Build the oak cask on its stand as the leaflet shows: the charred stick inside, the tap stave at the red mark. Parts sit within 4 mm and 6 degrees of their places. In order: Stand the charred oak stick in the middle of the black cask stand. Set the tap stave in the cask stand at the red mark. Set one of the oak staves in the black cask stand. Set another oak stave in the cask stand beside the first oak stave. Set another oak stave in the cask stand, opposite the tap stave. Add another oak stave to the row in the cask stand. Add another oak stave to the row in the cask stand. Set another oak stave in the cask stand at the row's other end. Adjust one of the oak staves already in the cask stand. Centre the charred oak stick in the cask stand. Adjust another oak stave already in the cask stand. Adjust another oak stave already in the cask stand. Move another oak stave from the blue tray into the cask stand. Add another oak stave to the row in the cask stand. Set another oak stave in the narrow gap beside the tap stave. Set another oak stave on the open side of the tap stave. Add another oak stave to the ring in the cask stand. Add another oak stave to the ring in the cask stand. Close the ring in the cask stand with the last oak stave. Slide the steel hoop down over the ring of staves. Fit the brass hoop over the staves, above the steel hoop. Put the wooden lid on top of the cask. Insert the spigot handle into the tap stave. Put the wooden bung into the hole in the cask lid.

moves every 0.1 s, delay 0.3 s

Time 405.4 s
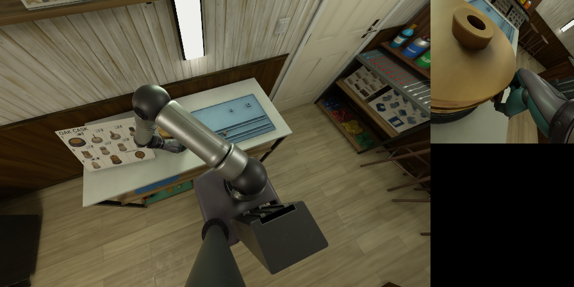C564 R444702339502600498597499523017t515524624i515567626m506545563r490543556l478542551e461575317

hold
Rt500505499i501495499
Rt500501500i500499500
R501500500t500498500i500502500
Rt500496500i500504500
Rt500492500i500510500m500500502r500499502l500499501
Rt500494500i500508500m500499506r500500504l501497503
Rt500498500i500505500r500499504l500499504
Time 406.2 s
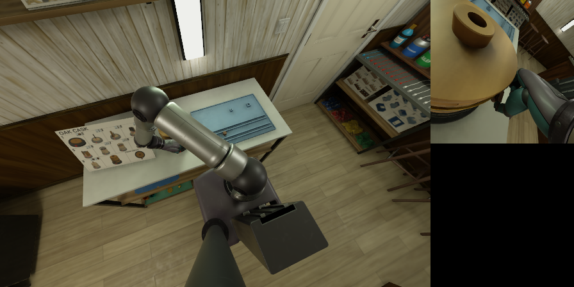C564 R444702339502600498597499523019t515523624i515568626m506545563r490543556l478542551e460575317

Rm500500506r500498506l501498504
R501495499i500499500m500500506r500498505l501499506
R501487499m500499505r500499504
R502475499
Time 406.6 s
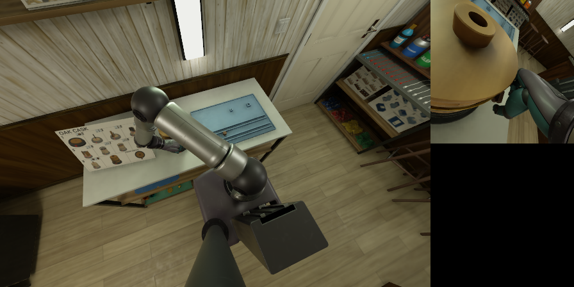C564 R444702339502600498597499523028t515517624i515576626m506544568r490542560l478540554e460575317

R502462499r500500502
R502453500m500500501
R501448500
R501449500e520468494
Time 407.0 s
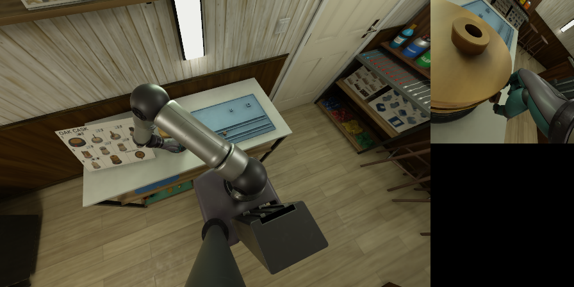C564 R444697339502600498597499523027t515518624i515576626m506543574r490541565l479539559e461573316

R501454499
R501462499
R502472500
R502482499
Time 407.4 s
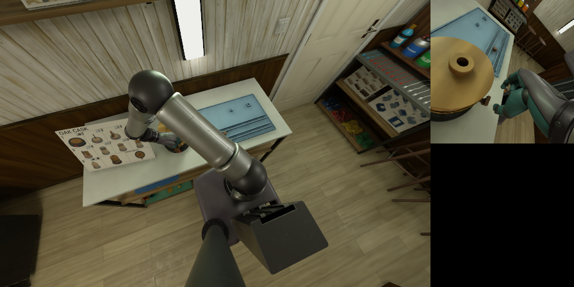C564 R444681339501600498597499523027t515518624i515576626m507543574r490540566l479539559e467561313

hold
R501496499
hold
hold
